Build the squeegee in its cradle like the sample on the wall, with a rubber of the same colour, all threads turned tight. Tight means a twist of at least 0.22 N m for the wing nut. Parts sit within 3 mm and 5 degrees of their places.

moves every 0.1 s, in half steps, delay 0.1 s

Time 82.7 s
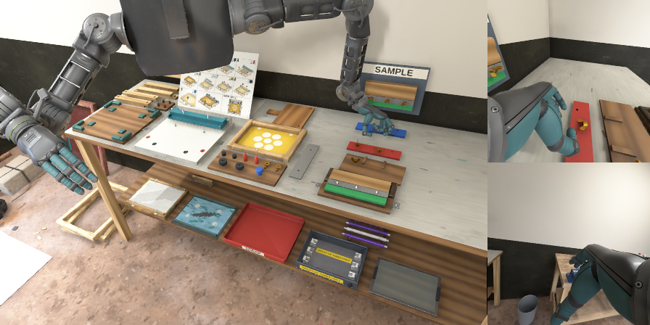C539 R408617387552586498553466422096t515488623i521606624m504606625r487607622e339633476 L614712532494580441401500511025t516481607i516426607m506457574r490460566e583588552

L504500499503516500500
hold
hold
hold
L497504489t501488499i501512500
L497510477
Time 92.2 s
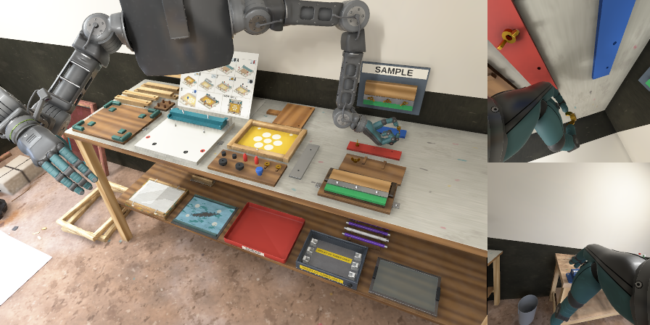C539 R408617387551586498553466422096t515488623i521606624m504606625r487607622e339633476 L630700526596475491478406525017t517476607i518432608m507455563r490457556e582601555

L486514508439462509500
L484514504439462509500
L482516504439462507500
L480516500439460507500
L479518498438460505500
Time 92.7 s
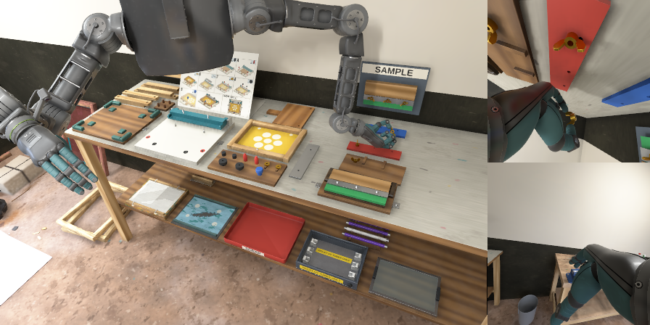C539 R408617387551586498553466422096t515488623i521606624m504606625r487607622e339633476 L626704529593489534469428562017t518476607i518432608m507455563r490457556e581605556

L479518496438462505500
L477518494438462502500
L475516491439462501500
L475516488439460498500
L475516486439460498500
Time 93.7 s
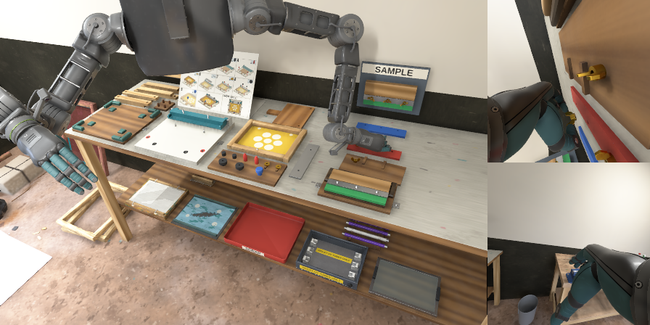C539 R408617387551586498553466422096t515488623i521606624m504606625r487607622e339633476 L613714526559545567425499566017t518476607i518432608m507455563r490457556e579614557

L500522500
L499522501t500496499i501507497
hold
L500504500
L500502500
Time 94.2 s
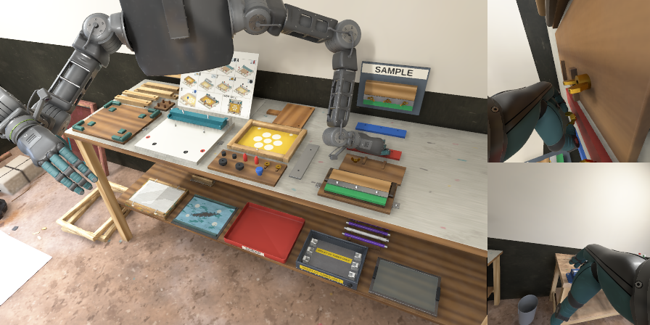C539 R408617387551586498553466422096t515488623i521606624m504606625r487607622e339633476 L613718525558545567424500565017t517476607i518432608m507455563r490457556e577619558

hold
hold
Lt500498499i500504498
Lt501500500i500501500
Lt500502500i500498500
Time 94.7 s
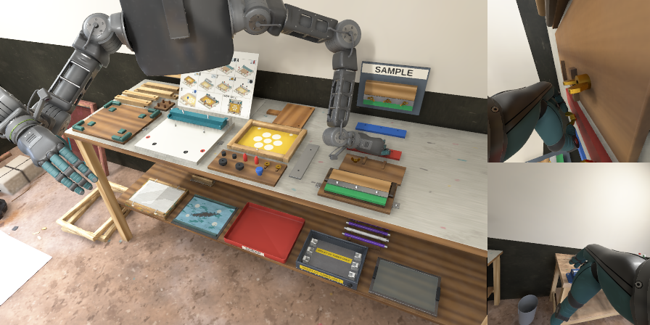C539 R408618387551586498553466422096t515488623i521606624m504606625r487607622e339633476 L613719525558546567424500566017t517476607i517432608m507455563r490457556e577619558

Lt500505500i500495500
Lt499506500i499492500m500501503r500501502
Lt499504500i499494500m500501507r500501505
Lt499501499m500502507r500501505
Li500500499m500501507r500501505
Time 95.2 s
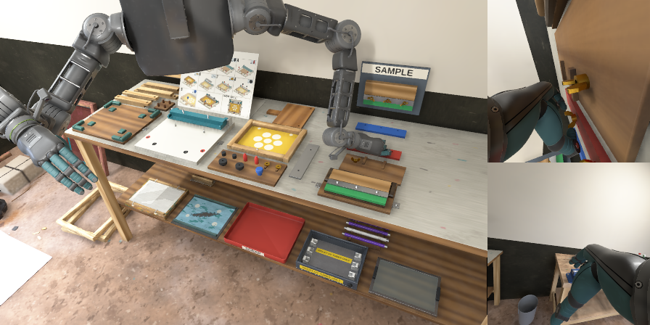C539 R408617387551586498553466422096t515488623i521606624m504606625r487607622e339633476 L613719525558546567424500566026t516482607i516425608m507456568r490458559e577619558

Lr500501505
Lm499499503r500501504
Lr500501503
L500498500m500500501
L500496500m500500501
L500492500
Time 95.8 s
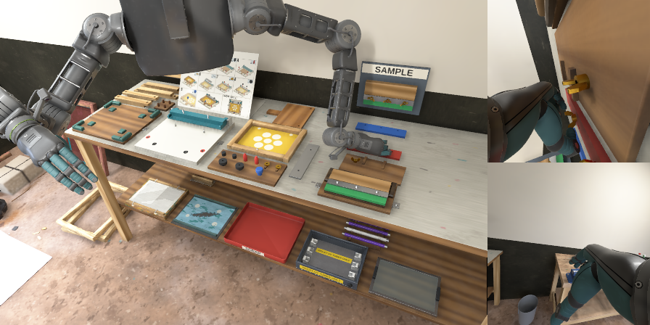C539 R408617387551586498553466422096t515488623i521606624m504606625r487607622e339633476 L613719525558546567424500566026t516481606i517426607m506456574r490460566e577619558

L500480500
L500464500
L501464501
L501480501
hold
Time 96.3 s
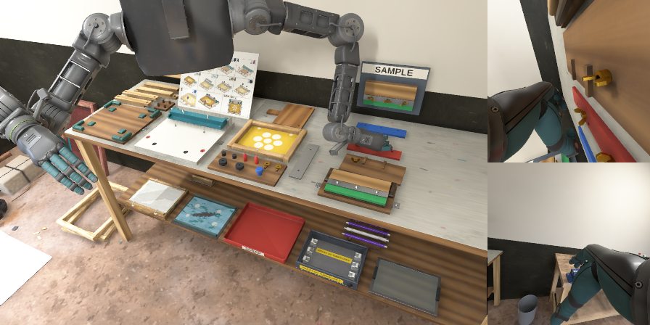C539 R408617387552586498553466422096t515488623i521606624m504606625r487607622e339633476 L613713525559546567425500566025t516481606i517426607m506456574r490460566e579613557

hold
hold
hold
Lt501501504i499496506
Lt503509513i498487515
Lt501520517i498476516
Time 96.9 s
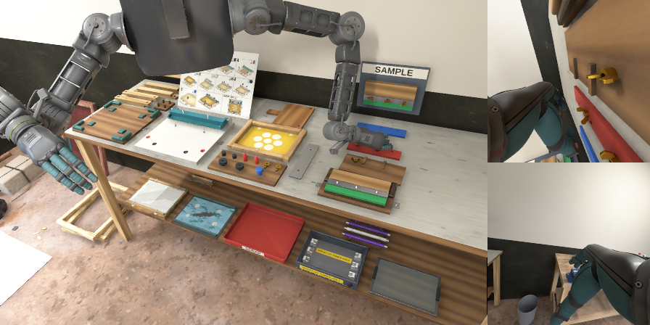C539 R408617387551586498553466422096t515488623i521606624m504606625r487607622e339633476 L613712525558546567424500566026t516481607i516425609m506456574r490460566e579612557

Lt497527512i500475509
Lt498521505i501484502
Lt499512500i501493500
Lt500505499
hold
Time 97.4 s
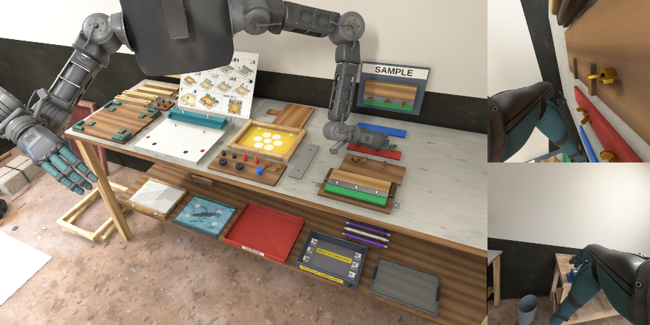C539 R408617387551586498553466422096t515488623i521606624m504606625r487607622e339633476 L613712525558546567424500566070t516510624i515395624m506456574r490460566e579612557

L500496500t499491501i500505501
L500484500t500484501i500512501
L500468500t500485501i500512501
L501448499t500488500
L501434499t500487500i500508499
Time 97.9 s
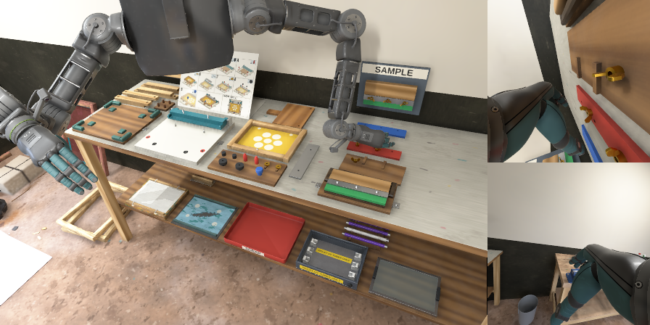C539 R408617387551586498553466422096t515488623i521606624m504606625r487607622e339633476 L613709526558546567424500566051t515498624i515408626m506456574r490460566e580609556

L500428500t500486500i500510500
L499428501t500487500i500510500
L499428501t500490500i500511500
L500428500i500511500
L500428500t500499500i500505500
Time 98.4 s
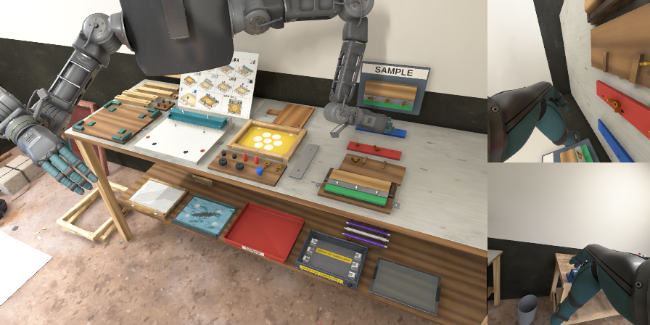C539 R408618387552586498553466422096t515488623i521606624m504606625r487607622e339633476 L613692525559546567425501566027t515480625i515421626m506456574r490460566e583588549

L500430500t500502500i500502500
L500440500t500494498i500508498m500500499r500500499e486426474
L500454503t500498500i500503500m501500500r500500501
L500474500t500492499i500509499m500500499r500500499
Lt500502501i500498501m500500501r500500501
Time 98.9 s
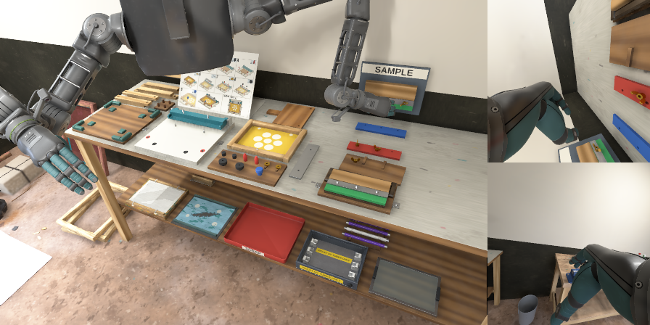C539 R408618387552586498553466422096t515488623i521606624m504606625r487607622e339633476 L613676525559546567425501566017t515475624i516431625m506456574r490460565e580569543

hold
hold
Lt500501500
hold
L497504494497500500500
L492510483493502501500
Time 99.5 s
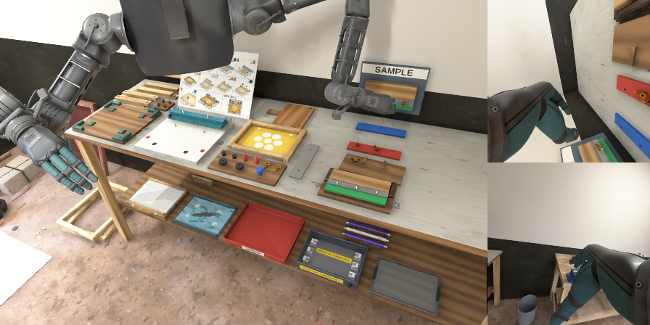C539 R408617387551586498553466422096t515488623i521606624m504606625r487607622e339633476 L613675525558546567424501565019t515477624i516430626m506456574r490460566e580568543

L485516470487504501500
L479520459482504501500e507528501
L472524449476504501500e508538503
L467526438470504501500e510546510
L461526429462502501500e510554516
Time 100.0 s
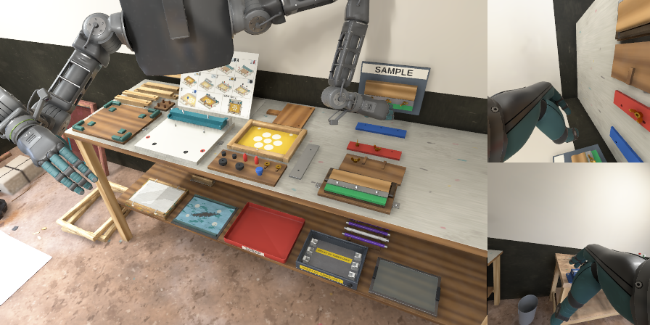C539 R408617387551586498553466422096t515488623i521606624m504606625r487607622e339633476 L609679517560554559426508567019t515476624i516430626m506456575r490460566e581574544

L460520422456500501500e507560513
L460514419450498501500e506566520
L462506419445494501500e500574528
L467496423439490498500
L478484429436484498500e494578537
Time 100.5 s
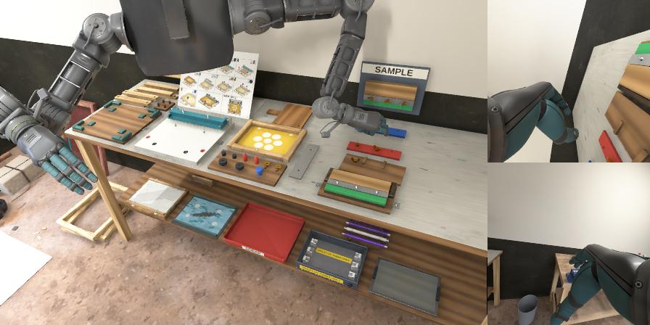C539 R408617387551586498553466422096t515488623i521606624m504606625r487607622e339633476 L599684497559573535425532558019t515476624i516430626m506456575r490460566e583590548

L486476440434478498500e487582541
L496470453434472501500e481582547
L500468463435470505500e474584551
L504472476438468511500e467582552
L503482492443468517500e459582555
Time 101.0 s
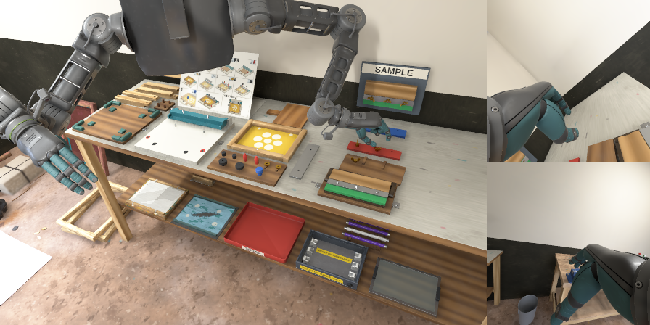C539 R408618387551586498553466422096t515488623i521606624m504606625r487607622e339633476 L596680482556583505418554521019t515477624i516430626m506456575r490460566e579611559

L497492506450468521500e451580556
L493502521457470522500e444576560
L493508535462472521500e439568563
L497510548464472521500e434558567
L501508558467470518500e430550566
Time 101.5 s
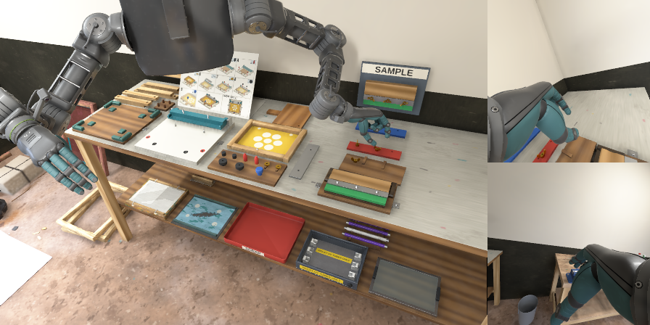C539 R408617387552586498553466422096t515488623i521606624m504606625r487607622e339633476 L595678483543588479411536471019t515477624i516430626m506456575r490460566e567630574

L508504565469468514500e426544564
L512500572473468510500e425536560
L516496576476468507500e423528556
L518494581479468504500e426522550
L516494582482468501500e429516548
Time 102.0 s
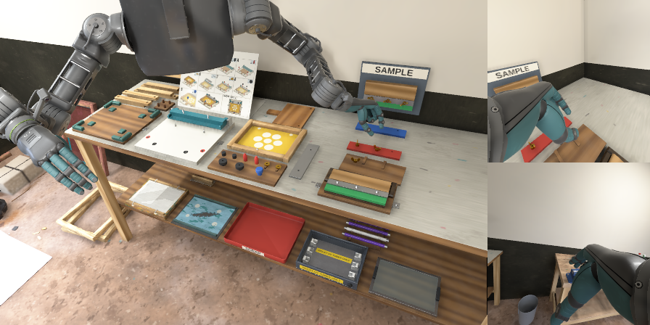C539 R408617387552586498553466422096t515488623i521606624m504606625r487607622e339633476 L596678497540586468419516444019t515477624i516430626m506456575r490460566e548640590

L515494581484470501500e433512541
L514492576487474498500e438506536
L512492572490476499500
L509492567492478497500
L508492557493482499500
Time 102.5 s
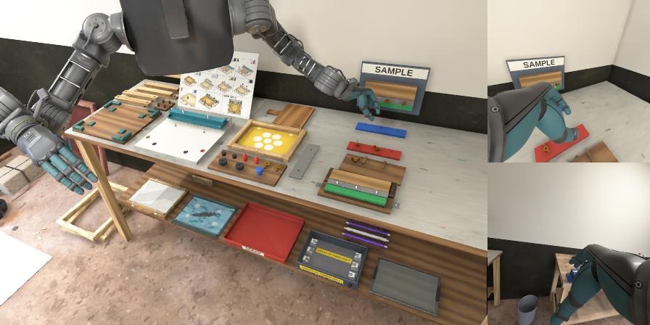C539 R408617387552586498553466422096t515488623i521606624m504606625r487607622e339633476 L600676519548581467438505422019t515477624i516430626m506456575r490460566e531643600

L505492545494486497500
L503494534497488497500
L501496521
L501498510
hold
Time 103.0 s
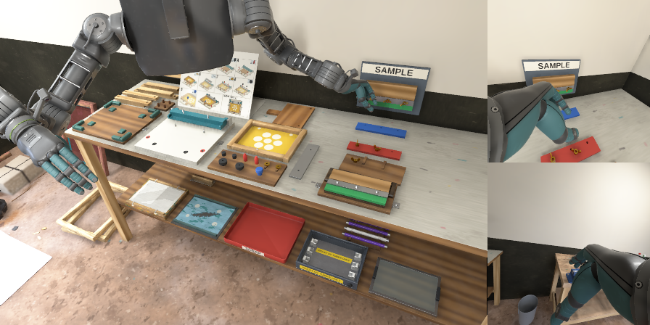C539 R408617387551586498553466422096t515488623i521606624m504606625r487607622e339633476 L602674530553579469447503415019t515477624i516430626m506456575r490460566e523643604

hold
hold
L500516500499498499500e482518490
L500532500e466530483
L497552500
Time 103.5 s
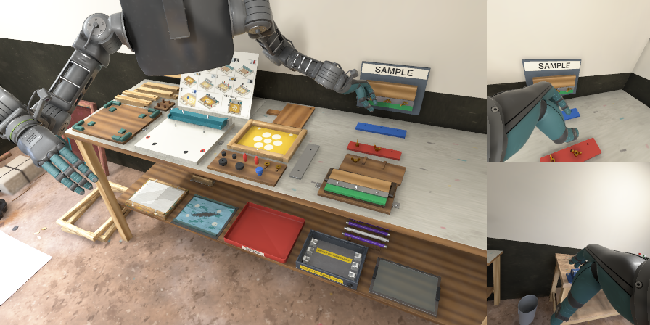C539 R408618387552586498553466422096t515488623i521606624m504606625r487607622e339633476 L602676530554578470448503415019t515477624i516429626m506456575r490460566e522644604

L499560499
L500566500
L500568500e496506493
L499568499e510498499
L503568500e511500497
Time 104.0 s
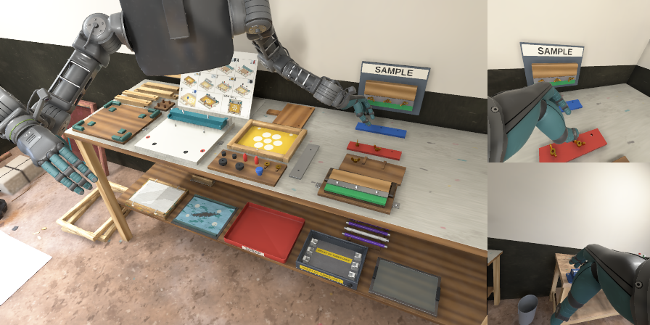C539 R408617387551586498553466422096t515488623i521606624m504606625r487607622e339633476 L602690530554578470448503415019t515477624i516430626m506456575r490460566e517648601

L501568501e503508492
L500566500e497512486
L499554499e496512487
L500540500e497510489
L500524500e500506494
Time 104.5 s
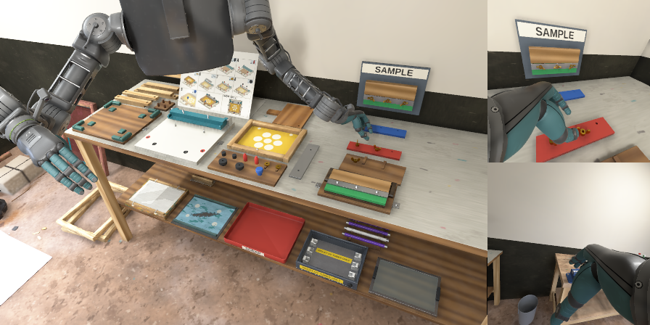C539 R408617387551586498553466422096t515488623i521606624m504606625r487607622e339633476 L602707530554578469448503415019t515477624i516430626m506456575r490460566e518650599

hold
hold
hold
hold
L516516499500524500500t500495500i500506500
L533534496500544500500e505474525
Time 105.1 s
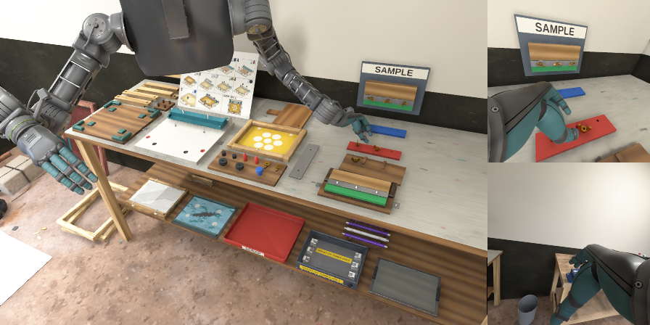C539 R408617387551586498553466422096t515488623i521606624m504606625r487607622e339633476 L602709530554578469447503415019t515476624i516430626m506456575r490460566e518651598

L540542497501544501500t500495500i500507500e508482517
L528540492501530501500t500496500i500507500e513496502
L516526490t500496500i500507500e514500497
Lt499496500i500507500
Lt500496500i501507500
